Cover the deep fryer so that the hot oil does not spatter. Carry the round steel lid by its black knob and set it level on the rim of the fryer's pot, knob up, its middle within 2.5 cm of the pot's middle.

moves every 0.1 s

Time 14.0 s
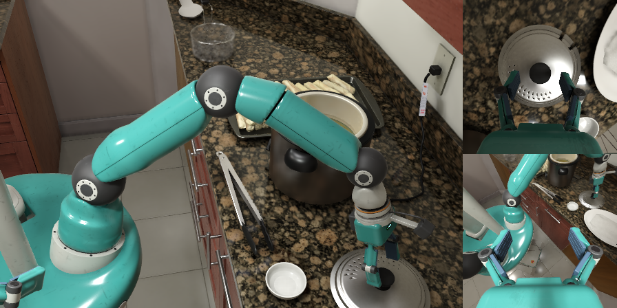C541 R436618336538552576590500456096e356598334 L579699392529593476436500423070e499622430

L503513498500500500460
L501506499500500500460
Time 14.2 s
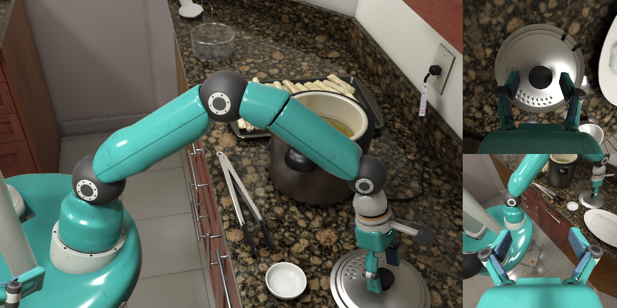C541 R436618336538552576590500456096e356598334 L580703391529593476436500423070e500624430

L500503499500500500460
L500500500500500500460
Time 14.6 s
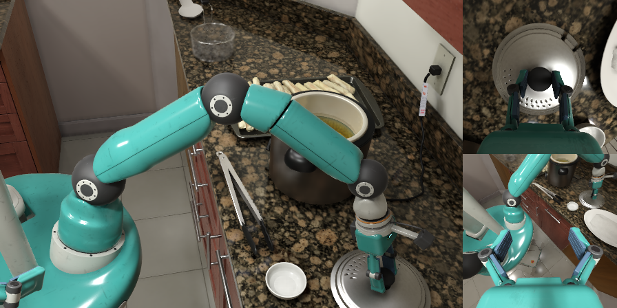C541 R436618336538552576590500456096e356598334 L580704391529593476436500423042e500624429

L500498500500500500490
L499498500500500500490
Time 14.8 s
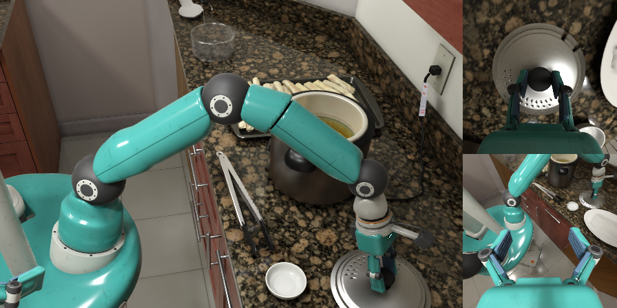C541 R436618336538552577590500456096e356598334 L580704391528593476436500423041e500624429

L499499500500500500490
hold
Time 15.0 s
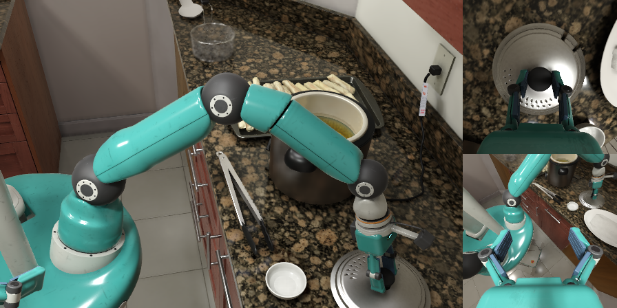C541 R436618336538552577590500456096e356598334 L580704391528593476436500423041e500624429

hold
L500493501
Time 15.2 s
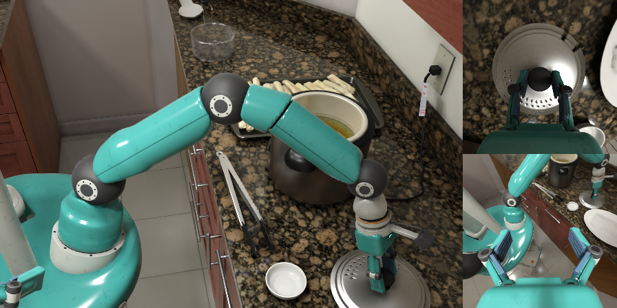C541 R436618336538552577590500456096e356598334 L580704391528593476436500423041e500624429

L500486501
L500478502
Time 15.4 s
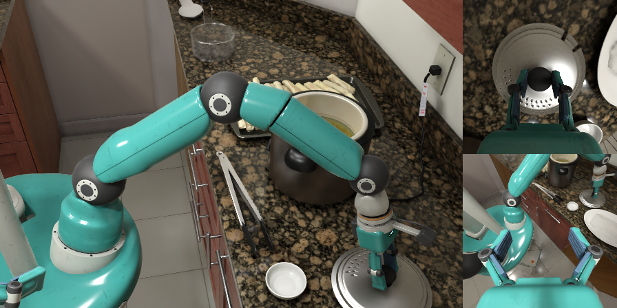C541 R436618336538552577590500456096e356598334 L580701391528593476436500423041e500624429

L498473503
L498468505
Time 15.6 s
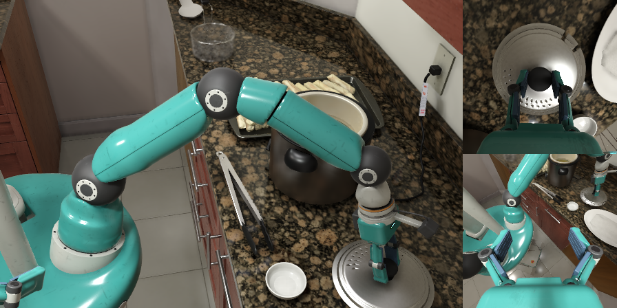C541 R436618336538552577590500456096e356598334 L580695392528593476436500423041e498622430

L498467506
L498471507
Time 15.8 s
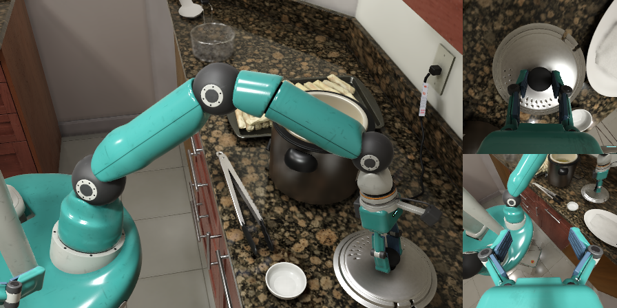C541 R436618336538552577590500456096e356598334 L579688393528593476436500423041e497620430

L498477507
L498487505
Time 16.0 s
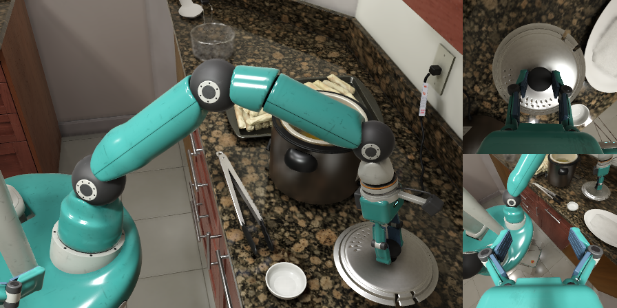C541 R436618336538552577590500456096e356598334 L579684394529593476436500423041e495619431

L499495502
hold
hold
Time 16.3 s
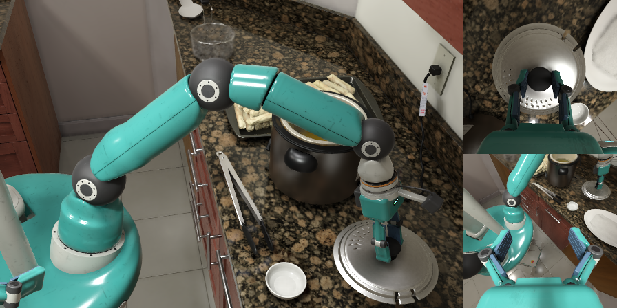C541 R436618336538552577590500456096e356598334 L579684394528593476436500423041e495618431

L499487504500498500500
L498474507500496500500
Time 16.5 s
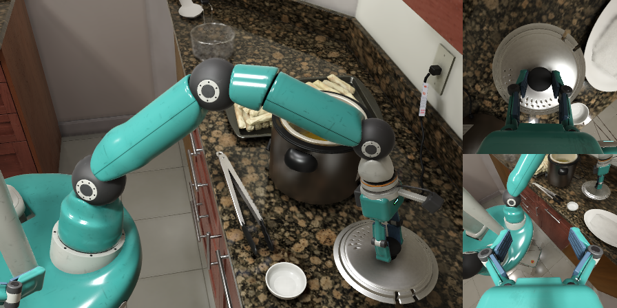C541 R436618336538552577590500456096e356598334 L579683395528593477437500422041e495618432

L496462511500495499500
L494457515500494500500
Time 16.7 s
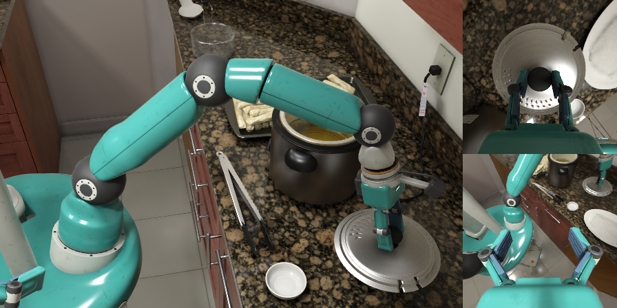C541 R436618336538552577590500456096e356598334 L578675397530593478440500420041e493616432

L493453521500494500500
L493454525500493500500
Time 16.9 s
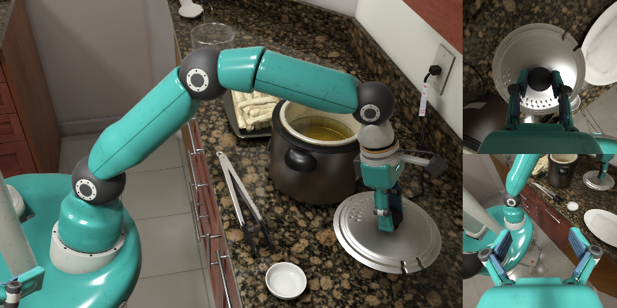C541 R436618336538552577590500456096e356598334 L577666401531593479444500417041e490614434

L491457531500493500500
L490461535500493500500
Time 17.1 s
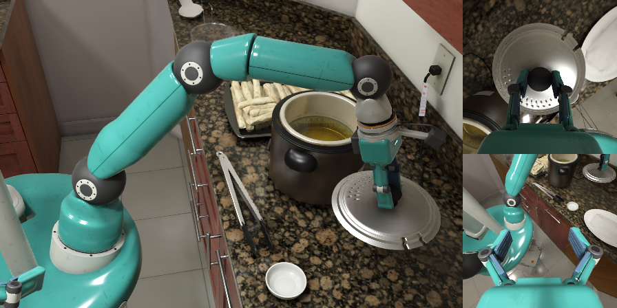C541 R436618336538552577590500456096e356598334 L575657407532593481448500414041e488612436

L488466540500493500500
L487473545500493500500
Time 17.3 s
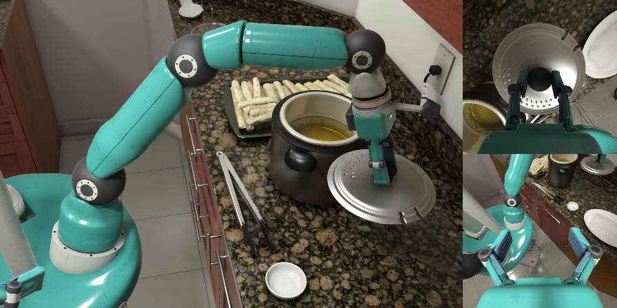C541 R436618336538552577590500456096e356598334 L573650416533593482453500412041e485610439

L486481548500493500500
L485487550500493500500
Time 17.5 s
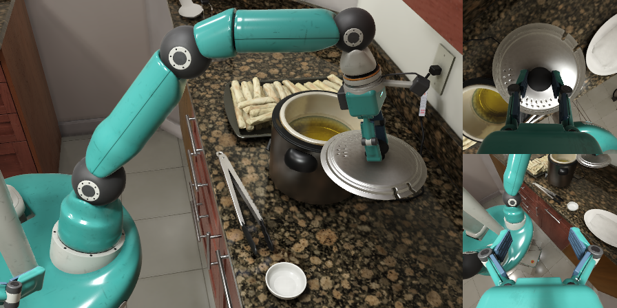C541 R436618336538552577590500456096e356598334 L570645426534593484458500409041e481608442

L485493551501493500500
L485497551501493500500
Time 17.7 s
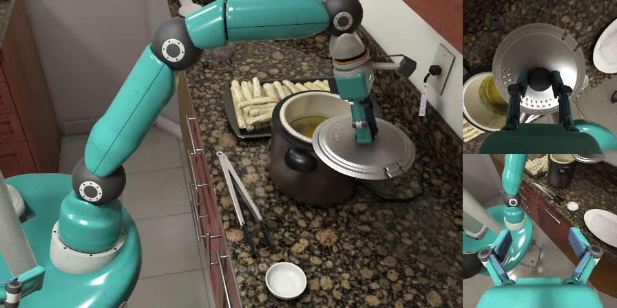C541 R436618336538552577590500456096e356598334 L567644437535593486462500407041e477606446

L485502551500493501500
L485504551500493500500
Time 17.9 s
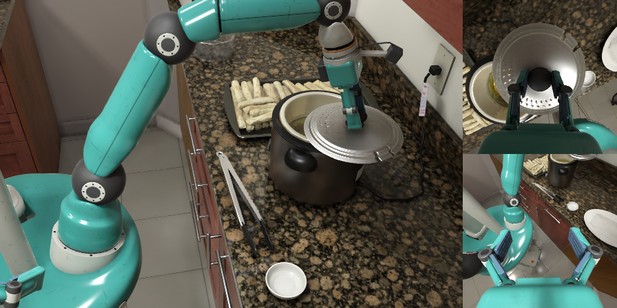C541 R436618336538552577590500456096e356598334 L564645448535593487467499406041e474605449

L485507550501494500500
L485509548501496500500
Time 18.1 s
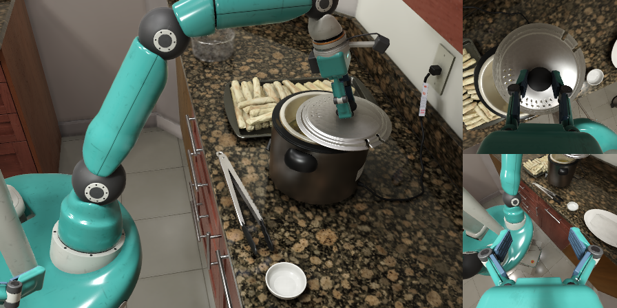C541 R436618336538552577590500456096e356598334 L562646458536593489471500404041e471604451

L487510543
L490510536
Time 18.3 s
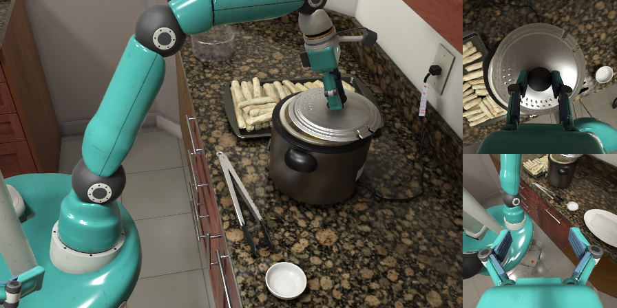C541 R436618336538552577590500456096e356598334 L559649468536593490473500404041e470604453

L493512525
L495513515
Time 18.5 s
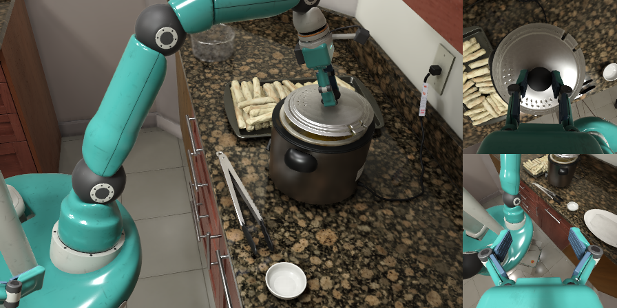C541 R436618337538552577590500456096e356598334 L557651474536593490473500404041e470604454

L497512507
L499511502
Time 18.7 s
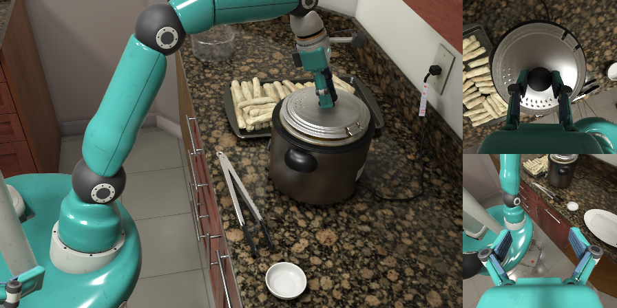C541 R436618336538552577590500456096e356598334 L557654475536593490473500404041e470604454

L500508500
L500505500
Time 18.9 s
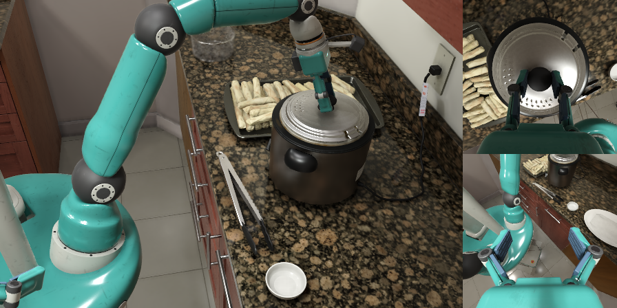C541 R436618336538552576590500456096e356598334 L557657475536593490473500404041e470604454

hold
L499500500
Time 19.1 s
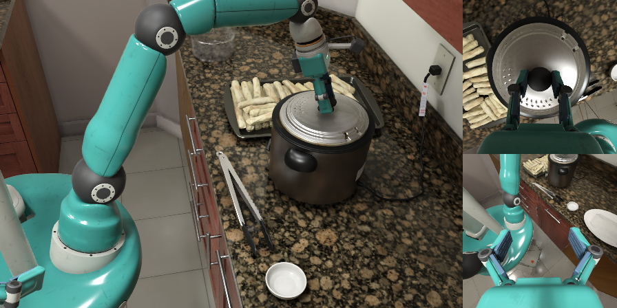C541 R436618336538552576590500456096e356598334 L557657476536593490473500404041e470604454

hold
hold
L500499501500500500521
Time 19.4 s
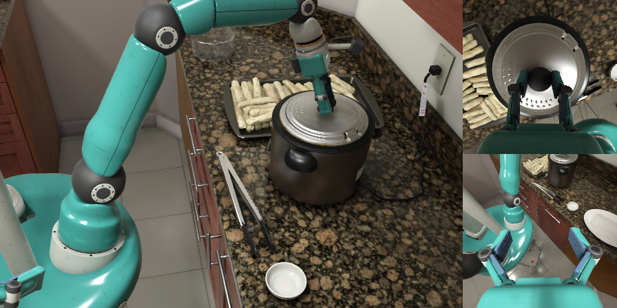C541 R436618336538552576590500456096e356598334 L557658475536593490473500404041e470604454

hold
L500499500
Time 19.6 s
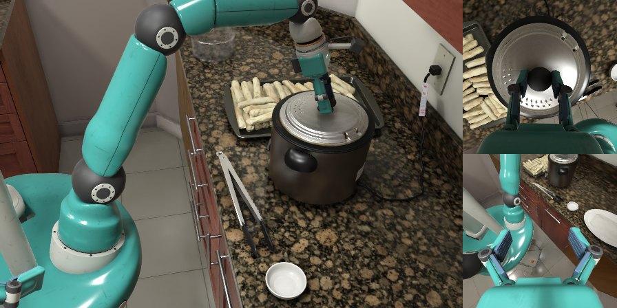C541 R436618336538552576590500456096e356598334 L557658476536593490473500404042e470604454

hold
hold
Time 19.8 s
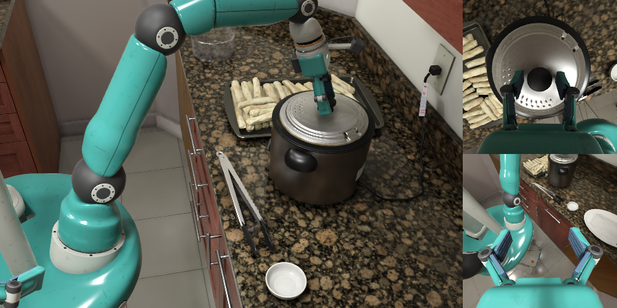C541 R436618336538552576590500456096e356598334 L557658475536593490473500404062e470604454

hold
L499497501500500500534
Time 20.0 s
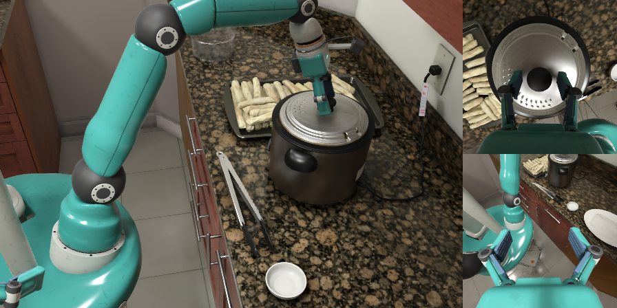C541 R436618336538552576590500456096e356598334 L557658475536593490473500404062e470604454

L496491501
L491482503
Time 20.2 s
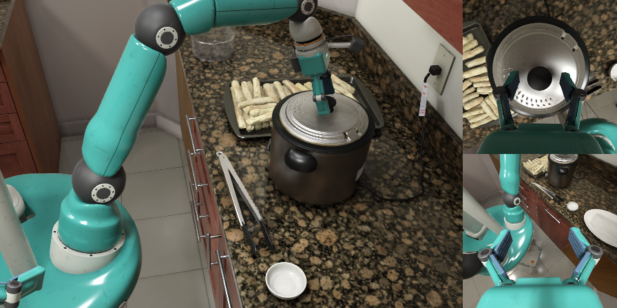C541 R436618336538552576590500456096e356598334 L556656476536593490473500404078e469604454

L481474505
L472470507
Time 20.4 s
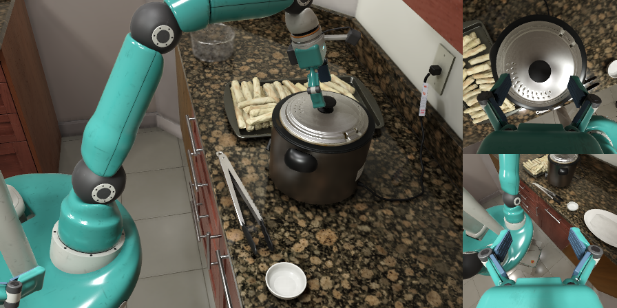C541 R436618336538552577590500456096e356598334 L553651477536593490473500404096e467602454

L464472509
L461476511
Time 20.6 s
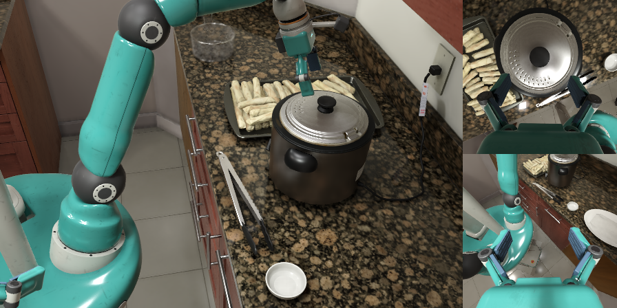C541 R436618336538552577590500456096e356598334 L546645479536593490473500404096e461600452

L465482509
L473488507
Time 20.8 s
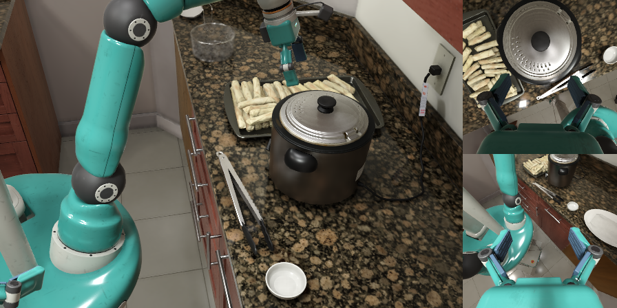C541 R436618336538552577590500456096e356598334 L538641481536593490473500404096e456598450

L485494504
hold
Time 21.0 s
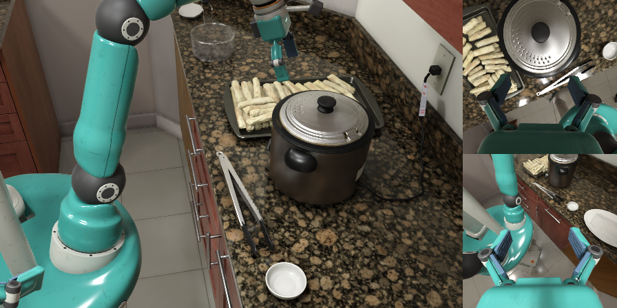C541 R436618336538552577590500456096e356598334 L534640482536593490473500404096e454597449

hold
hold
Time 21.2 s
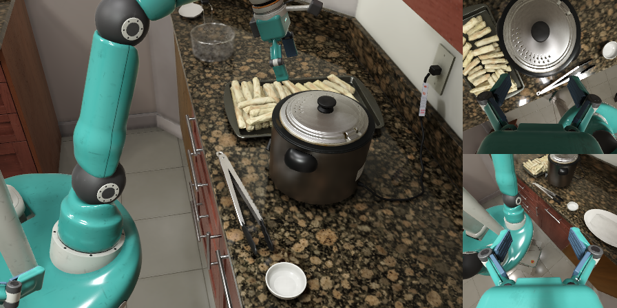C541 R436618336538552576590500456096e356598334 L534640482536593490473500404096e454597449

hold
hold
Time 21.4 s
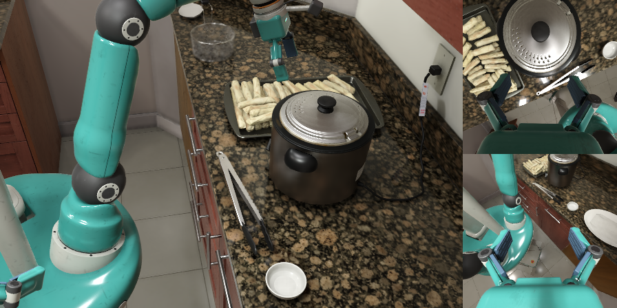C541 R436618336538552576590500456096e356598334 L534640482536593490473500404096e454597449

hold
hold
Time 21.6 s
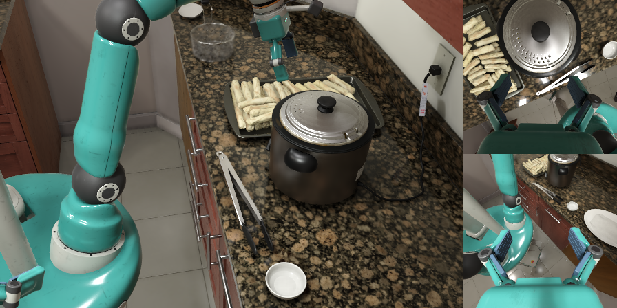C541 R436618336538552576590500456096e356598334 L534640482536593490473500404096e454597449

hold
hold
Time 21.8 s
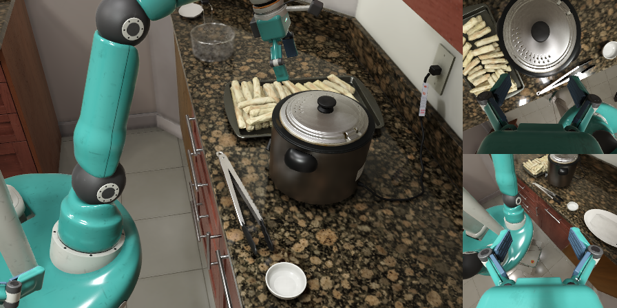C541 R436618336538552576590500456096e356598334 L534640482536593490473500404096e454597449

hold
hold
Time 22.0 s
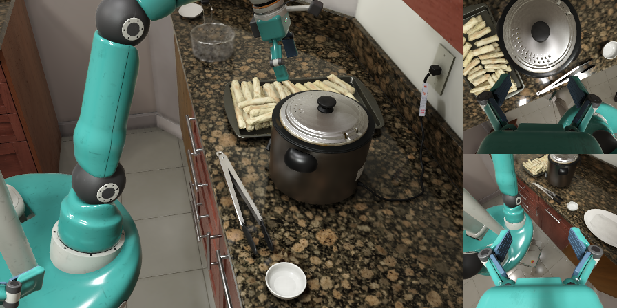C541 R436618336538552576590500456096e356598334 L534640482536593490473500404096e454597449

done
